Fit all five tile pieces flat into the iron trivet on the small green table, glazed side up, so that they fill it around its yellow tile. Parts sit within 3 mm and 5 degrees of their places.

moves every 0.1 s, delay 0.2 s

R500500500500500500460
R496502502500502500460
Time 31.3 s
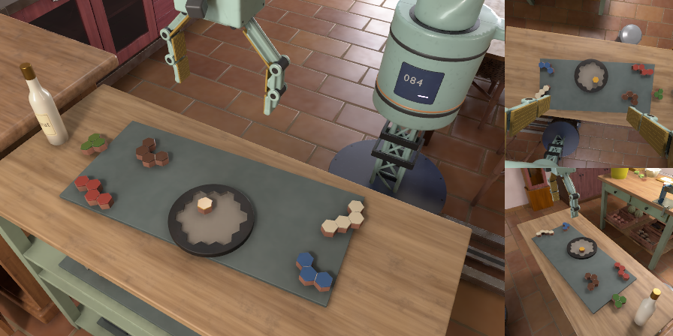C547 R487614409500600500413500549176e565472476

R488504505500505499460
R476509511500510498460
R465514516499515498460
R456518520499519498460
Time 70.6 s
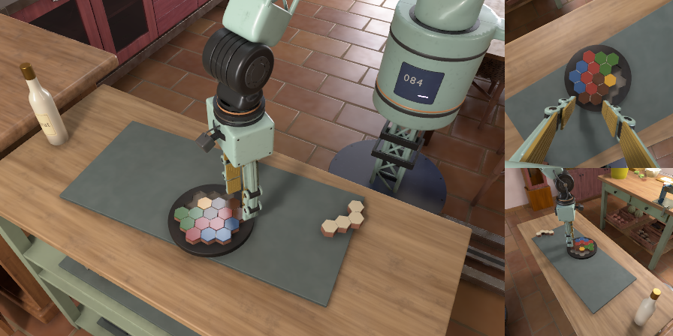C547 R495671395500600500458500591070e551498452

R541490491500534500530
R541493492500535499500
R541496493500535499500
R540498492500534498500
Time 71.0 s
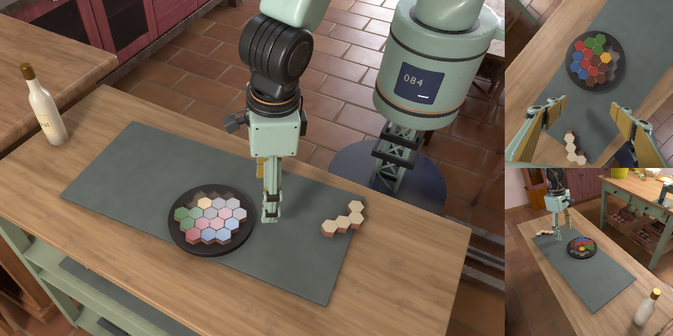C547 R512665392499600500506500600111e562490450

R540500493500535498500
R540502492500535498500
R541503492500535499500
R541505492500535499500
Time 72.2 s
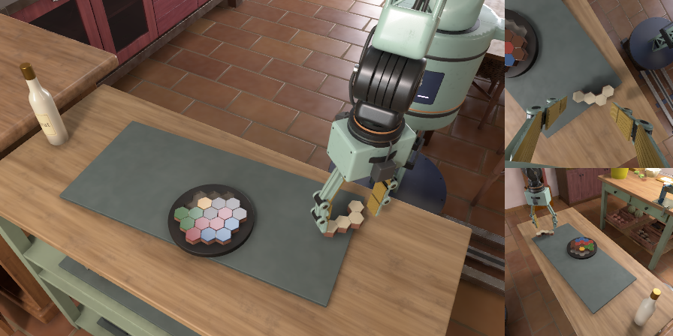C547 R550673384499600500594501534111e582489439

hold
R500508500
R500517500
R500520499
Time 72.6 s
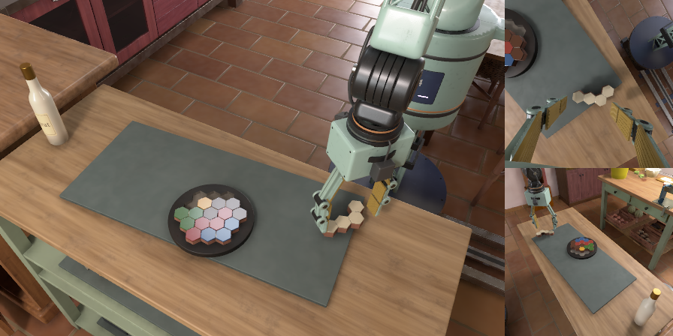C547 R550674384500600500594500534111e581489439

R500516500
R501508500
R500504500
hold
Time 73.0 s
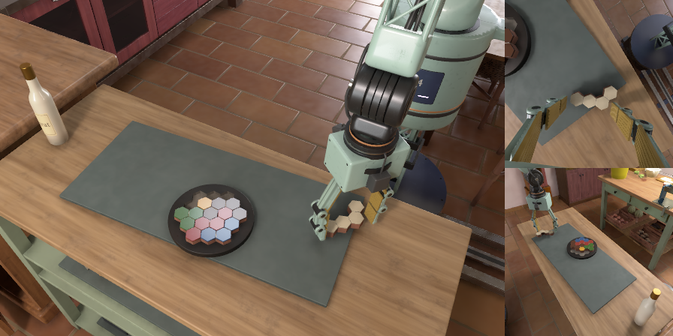C547 R550681384500600500594500535111e579494435

R500500500500500500480
hold
hold
hold
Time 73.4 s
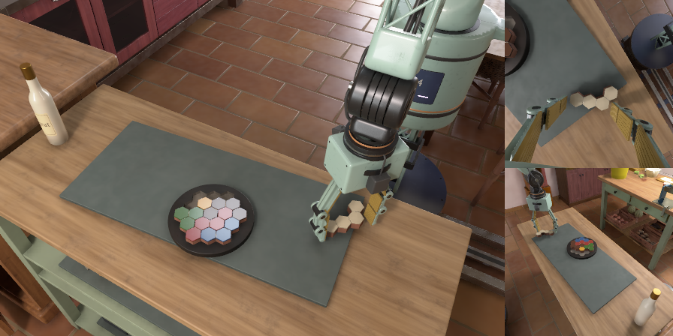C547 R550681384500600500594500535099e579494435

hold
hold
R500492500
R498483500500499500500
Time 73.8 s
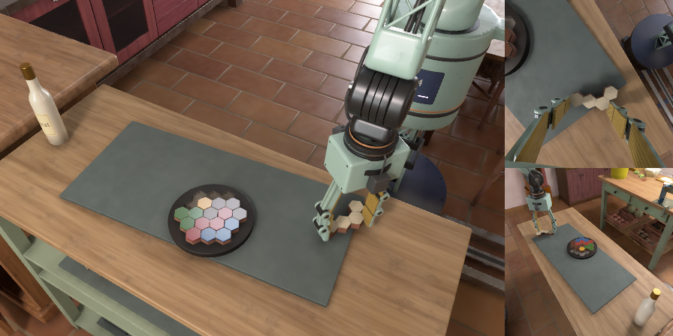C547 R550681384500600500594500535094e579494435

R490477503500494500500
R482478506500489499500
R486486505500491499500
R494495502
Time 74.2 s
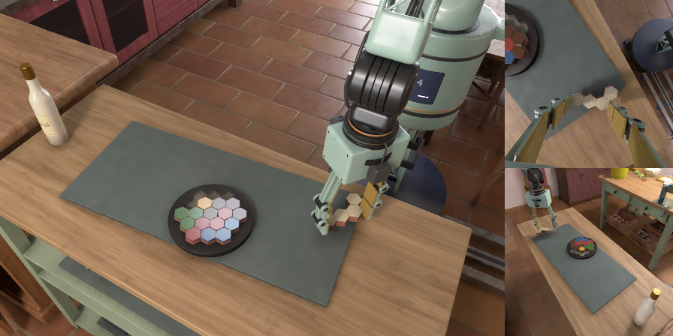C547 R546673385500600499590500543094e579489440

hold
hold
R496495501501495500500
R491491503501489500500
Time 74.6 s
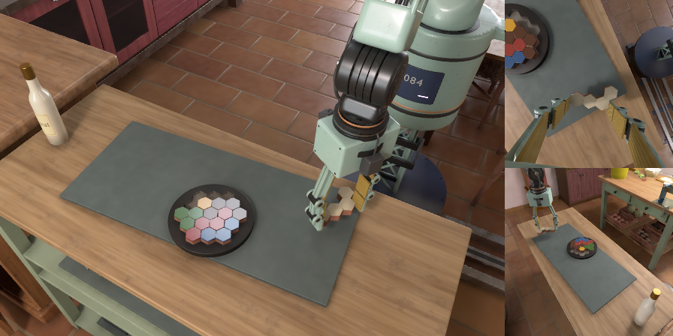C547 R545672386500600499589500545094e578488441

R482488505500481500500
R475490508500473500500
R470492510500468500500
R469493509500466500500
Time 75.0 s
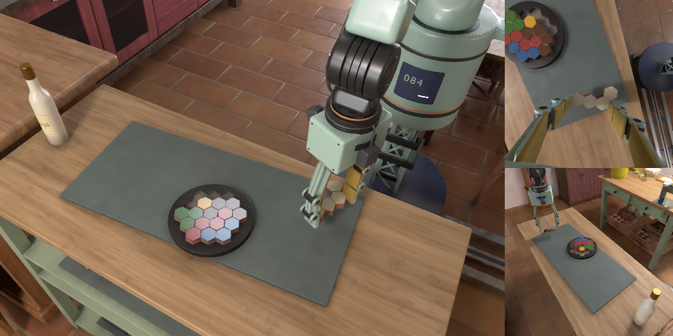C547 R538668388501600500573500568094e575487445

R468494510500465501500
R467496510500465501500
R467496510500464501500
R468497510500464501500
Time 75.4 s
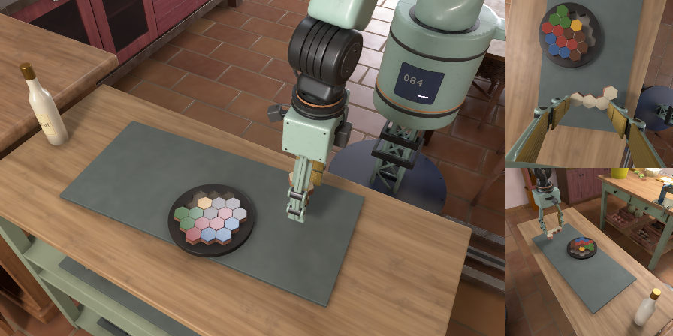C547 R524666393501600499529500596094e568487450

R468498510500464501500
R468499510500465501500
R468499510500465501500
R468499510500464502500
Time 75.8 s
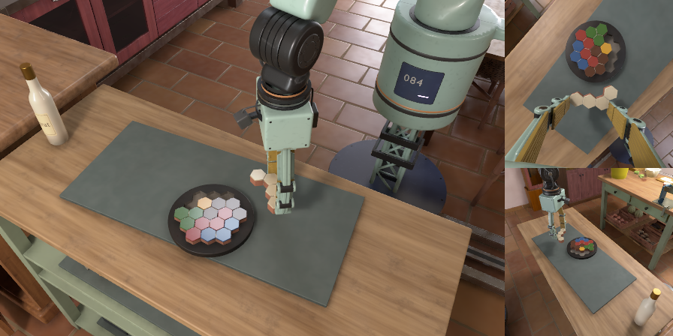C547 R510665397502600500475501597094e560489454

R468501510500464502500
R468501510500465502500
R468503510500465501500
R468504510500464501500
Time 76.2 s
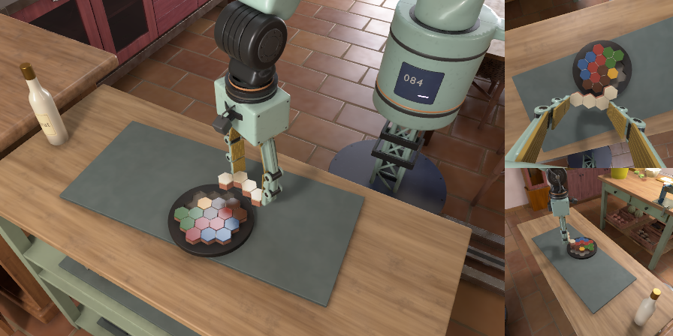C547 R497665402501600500429501570094e552493457

R469507510500466501500
R472507509500469502500
R476509507500474502500
R481511506500479502500
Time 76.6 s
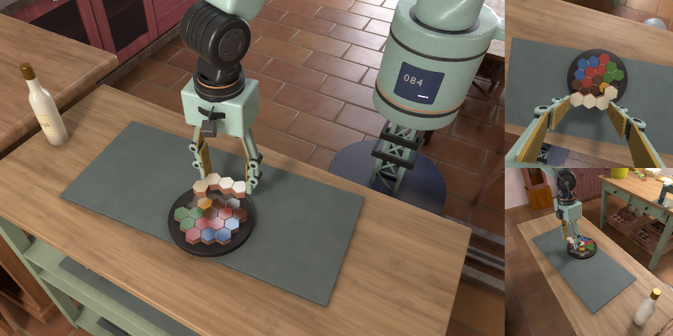C547 R484668406502600500404501527094e544498459

R487511504500485501500
R493511503500491501500
R496508501499496501500
R499503500
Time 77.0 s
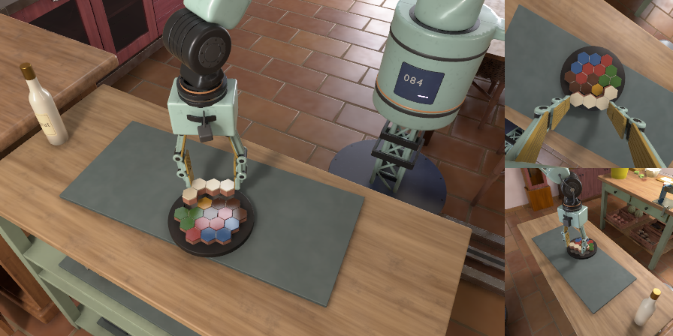C547 R477673408501600501400501503094e539502459

hold
hold
hold
R500501500501500500500
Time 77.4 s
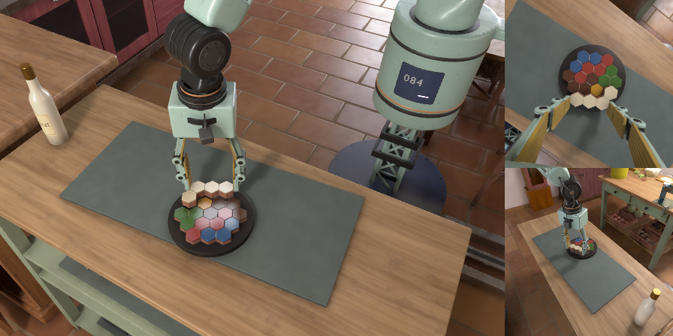C547 R477673408500600500400500502094e539502459

R500502500
R500505500
R500506500500499501500
R500508500
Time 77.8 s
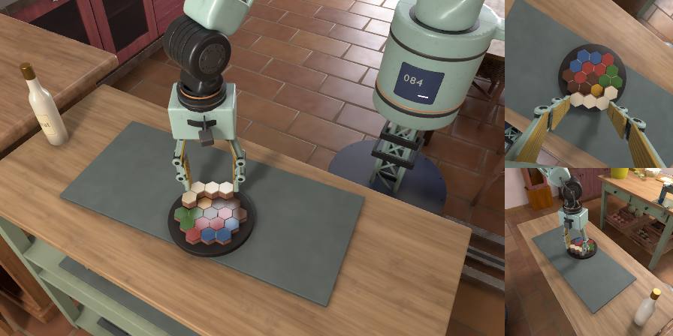C547 R477675408500600501400500502094e539503458

R500507500
R500507500
R500507500
R500506500
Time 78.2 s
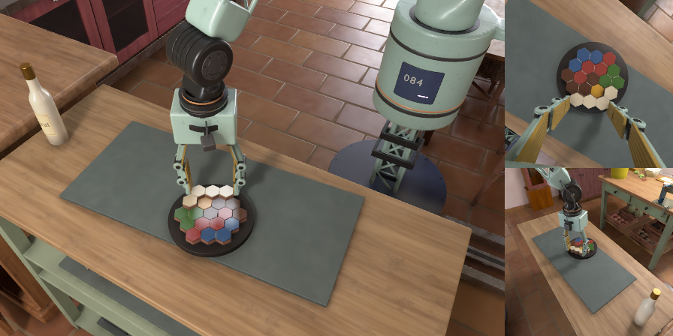C547 R477678408500600501400500501094e538505457

R500504500
hold
hold
R500501500500500500510
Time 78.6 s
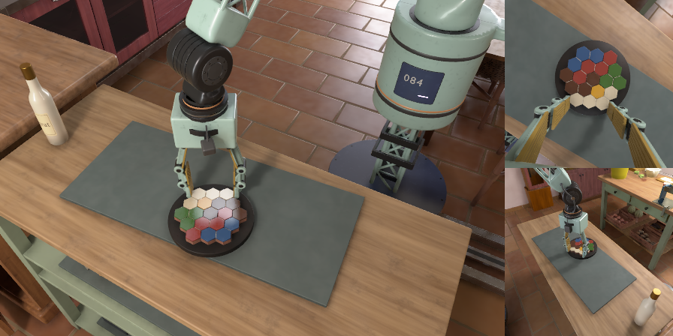C547 R477680408500600501400500501094e537506457

R500501500500500500507
hold
hold
hold
hold
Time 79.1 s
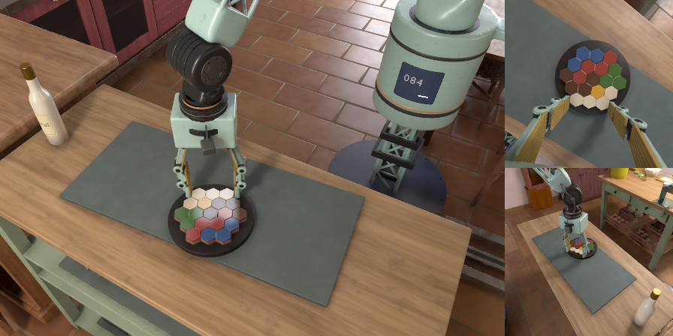C547 R477680408500600500400500501101e537507457

hold
hold
R500493500
R500486500500500500520
R501476501
